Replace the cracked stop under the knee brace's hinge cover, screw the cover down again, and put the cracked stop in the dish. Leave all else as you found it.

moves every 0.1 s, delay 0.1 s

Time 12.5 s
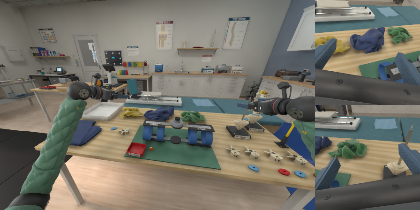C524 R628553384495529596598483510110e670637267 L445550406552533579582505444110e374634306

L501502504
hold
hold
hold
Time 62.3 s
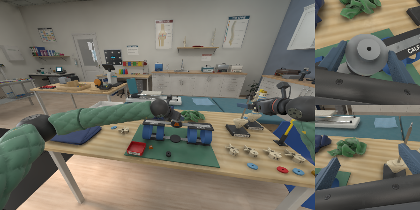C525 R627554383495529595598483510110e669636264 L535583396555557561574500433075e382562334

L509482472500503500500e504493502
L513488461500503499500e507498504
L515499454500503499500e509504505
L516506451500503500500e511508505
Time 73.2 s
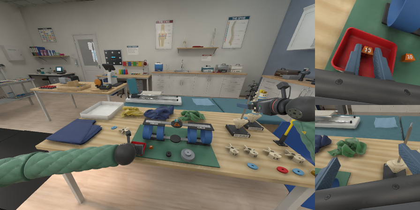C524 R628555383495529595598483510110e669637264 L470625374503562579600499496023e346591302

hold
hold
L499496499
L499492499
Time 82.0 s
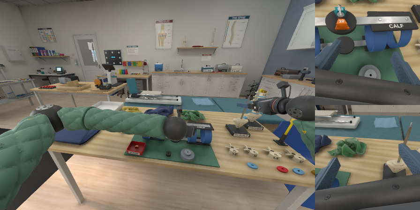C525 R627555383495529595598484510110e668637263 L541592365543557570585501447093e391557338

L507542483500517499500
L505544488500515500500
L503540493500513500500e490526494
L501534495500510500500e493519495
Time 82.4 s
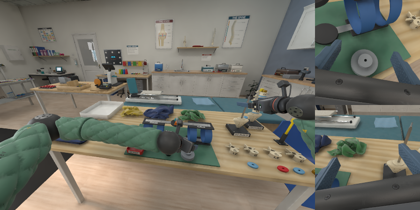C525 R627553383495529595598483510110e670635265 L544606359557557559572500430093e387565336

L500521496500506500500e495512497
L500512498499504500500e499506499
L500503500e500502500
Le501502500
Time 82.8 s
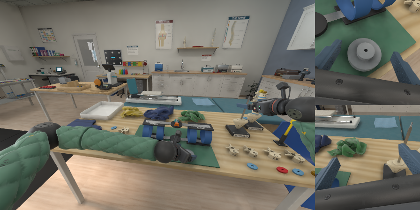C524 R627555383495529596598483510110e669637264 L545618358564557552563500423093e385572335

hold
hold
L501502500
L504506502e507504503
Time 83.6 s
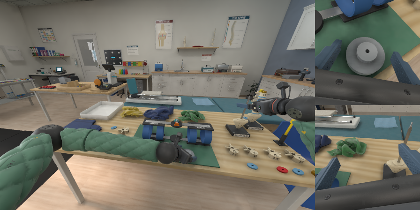C525 R627555383495529595598483510110e669636264 L547624361564557552563500422093e387577335

Le501506500
L499500499
hold
hold
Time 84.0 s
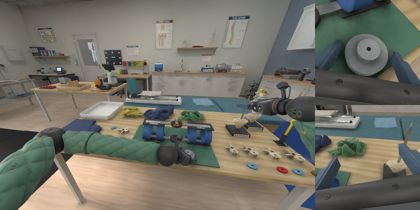C525 R627555383495529595598483510110e669637264 L547627361564557552563500422093e387580335

L500498499501500500479
hold
hold
hold
hold
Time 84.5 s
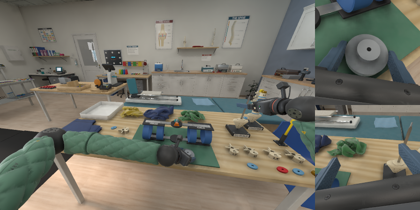C525 R627555383495529595598483510110e669637264 L547627361564557552563500422075e388580335

L499494498e502494502
L499487499500500500496e503488503
L499476500e501482503
L499467501500499500500e500477503
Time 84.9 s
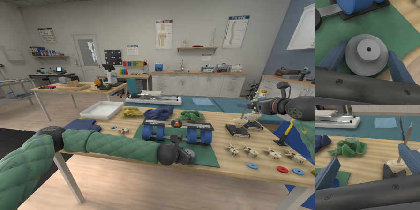C525 R627554383495529595598483510110e669636264 L547625361564557552563500422075e388577335

L498458502500498500500e503468504
L498452503500497500500e502463503
Re500499500 L498449505500497500500e501463502
L497447506500498499500e501462500
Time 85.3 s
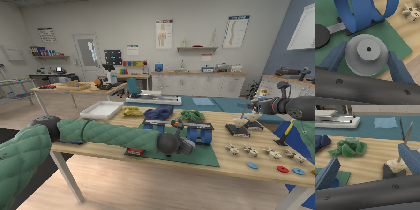C525 R627555383495529595598484510110e669637264 L547608362562557554565500424075e387564336

Re501502502 L495452510500497500500e499464498
L493451517500497500500e499465497
L490461527500497500500e495472495
L486468537500496499500e495479495
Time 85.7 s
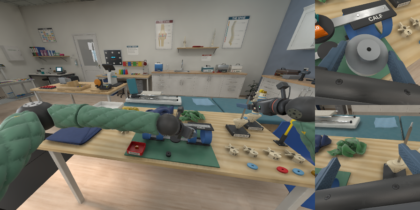C525 R627555383495529595598484510110e669637264 L545587367560558556568500427075e386548336

L484483543500496500500e493490496
L483493546500497500500e497499498
L485501541500497500500e496504499
L487504532e501507501
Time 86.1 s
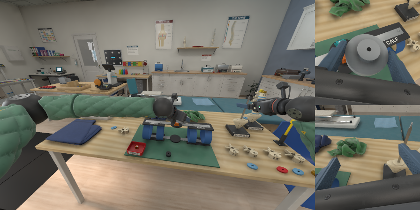C525 R627555383495529595598483510110e669637264 L539579386557558558572499430075e383541333

L491505521501498500500e502508502
L495506511e501508502
L498504503e503504502
L499500500e504502502
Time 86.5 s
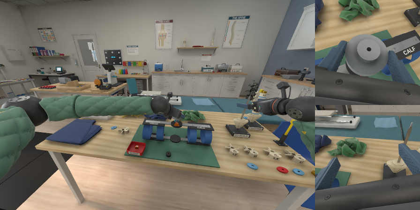C525 R627555383495529595598483510110e669637263 L535582396555557560574500432075e382543333

hold
hold
L499499498
L499501498
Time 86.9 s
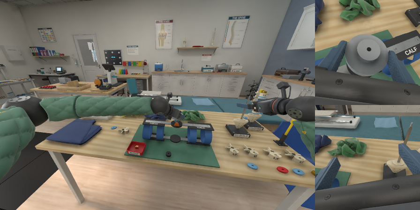C525 R627555383495529595598483510110e669636264 L535582396555557560574500432075e382543333

L500503499
L500504499
L500504499
L499504499
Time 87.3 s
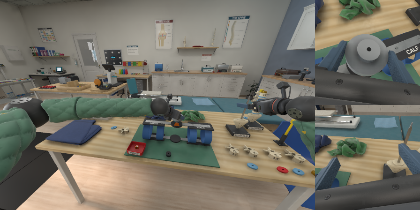C525 R627555383495529595598483510110e669636264 L535584396555557560574500432075e382545333

L499503499
L499504498
L499504498
L499504499
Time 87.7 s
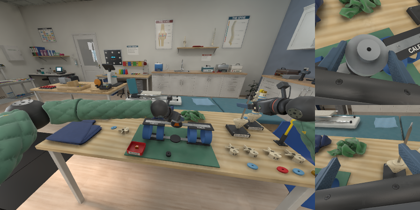C525 R627555383495529595598483510110e669636264 L535587396555557560574500432075e382547333

L500504499
L500504499
L499503498e504503502
L499504498e504503502
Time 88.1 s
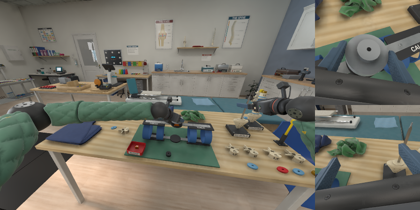C525 R627555383495529595598483510110e669636264 L535589396555557560574500432075e382549333

L499504498e504504502
L499504499
L499504499
L499504499
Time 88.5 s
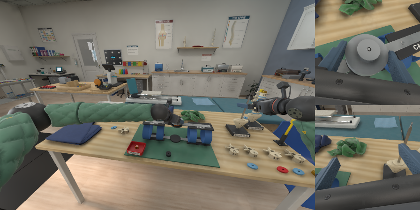C525 R627554383495529595598483510110e669636264 L535591396555557560574500432075e382549333

L500504499
L500503499
hold
L499500498
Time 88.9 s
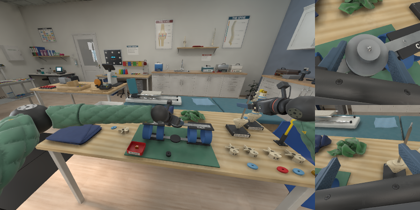C525 R627554383495529595598483510110e669636264 L535593397556557561574500432075e382552334

hold
hold
L499498499500500500500
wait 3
L500498498500500500518
hold
hold
L499499499
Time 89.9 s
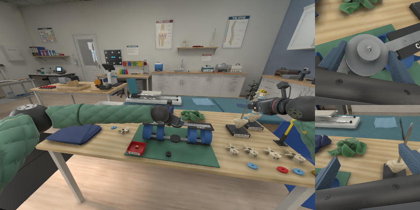C525 R627554383495529595598483510110e669636264 L535593396555557560574500432078e382551334

L499498499
L498495497499500500500
L496490495497499502500
L492482490494498505500
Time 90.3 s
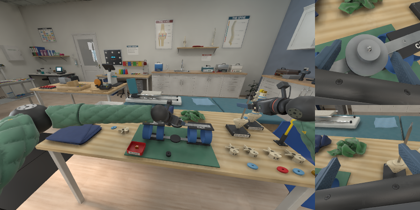C525 R627554383495529595598483510110e669636264 L535592396555558560574499432093e382551333

L488477483491498507500e502460496
L484482472488497509500
L482490463486497511500
L482498459485497511500
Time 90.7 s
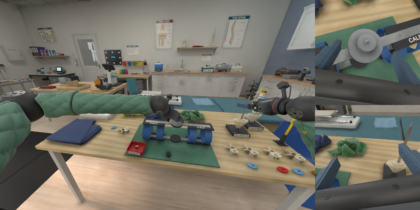C525 R627554383495529596598483510110e669636264 L530585389547570554576498435093e381536331

L484505459485497511500
L486513464485497512500e512486502
L489518470485497512500e515490505
L490525475485496512500e517499508
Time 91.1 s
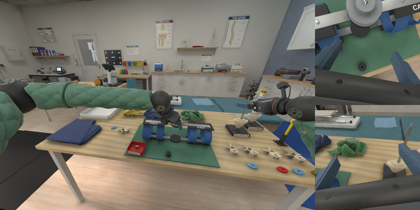C525 R627554383495529595598483510110e669636264 L523588371530589536580498440093e384525330

L491533479485496512500e519508511
L493541483485497511500e520514513
L494544487485497510500
L495543491487497510500
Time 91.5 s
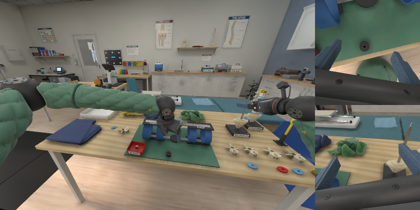C525 R627554383495529595598483510110e669636264 L520602364514597518583498444093e389527333

L497537494490498509500
L498527496493498506500
L498515497495499503500
L498505498
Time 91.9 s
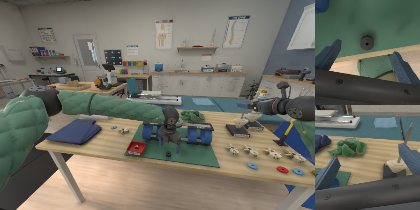C525 R627555383495529595598483510110e669636264 L518619361502600502585500447093e396535337

hold
hold
hold
hold
hold
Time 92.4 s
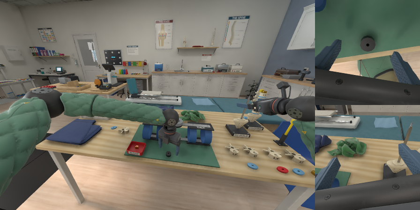C525 R627554383495529595598483510110e669636264 L518620361501600500585500447093e397537338

L500502499500499501460
L500507499500499501460
L500514499500500500461
L499518499
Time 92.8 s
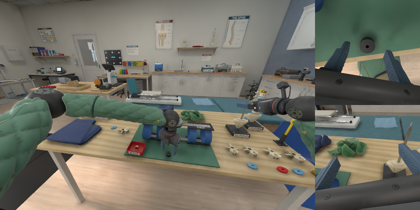C525 R627554383495529595598483510110e669636264 L518623361500600500586500448053e398537339

L499515499
L500509499
L500503499
hold
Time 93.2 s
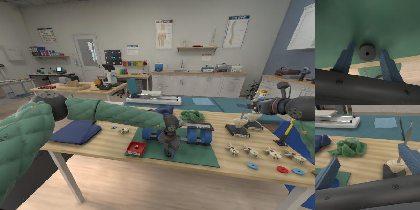C525 R627554383495529595598483510110e669636264 L518629361500600500585500448046e398541339

hold
L499499499500500500481
hold
hold
hold
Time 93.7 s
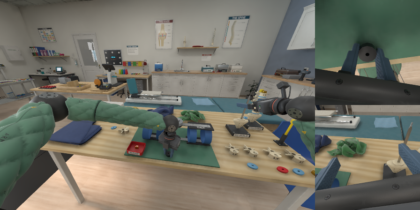C525 R627554383495529595598483510110e669636264 L518629361500600500585500448030e398542339

L500495499
L500490499500500500496
L500482499
L500472500e500485498
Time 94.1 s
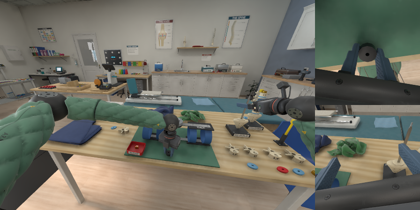C525 R627554383495529595598483510110e669636264 L518627361500600500585500448030e398541339

L500462501500501500500
L501453502500502500500
L502448504500503500500
L502447505500503500500
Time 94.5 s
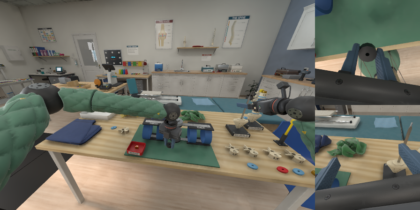C525 R627555383495529596598483510110e669636264 L519610362500600500584500446030e397532337

L503449508500502500500
L505450513500502500500
L509456521500503500500
L514466530500504500500
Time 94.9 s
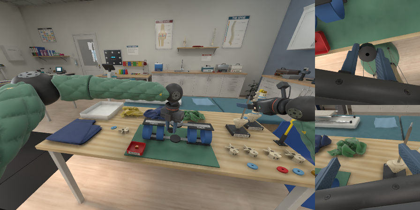C525 R627554383495529595598483510110e669636264 L521588367500600500582500443030e399522335

L518478538500503500500e531496508
L520489544501503500500
L518498542501503500500
L516504537
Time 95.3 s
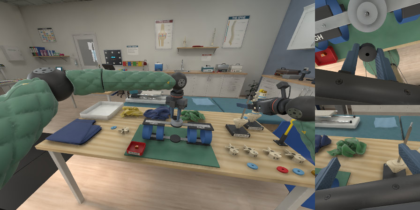C525 R627555383495529595598484510110e669636264 L530580387500600499579500438030e413520339

L511507527501501499500
L506509515501501500500
L502507506501501500500
hold
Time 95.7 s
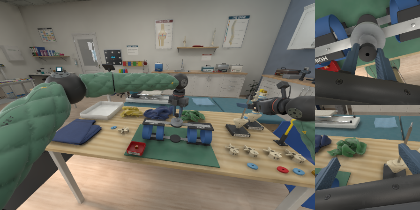C525 R627554383495529595598483510110e669636264 L533584395500600499578500437030e418523341

hold
hold
hold
L500501499
L500504500
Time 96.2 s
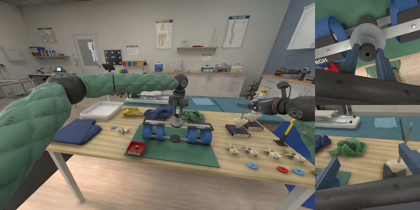C525 R627554383495529595598483510110e669636264 L533584395500600500578500437030e419523341

L500505499
L499503499
L499503499
hold
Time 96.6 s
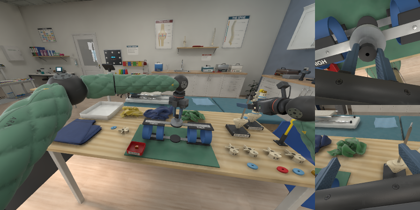C525 R627554383495529596598483510110e669636264 L534586395500600500578500437030e419524341

hold
hold
L500499498500513500500
L500499499500528500500
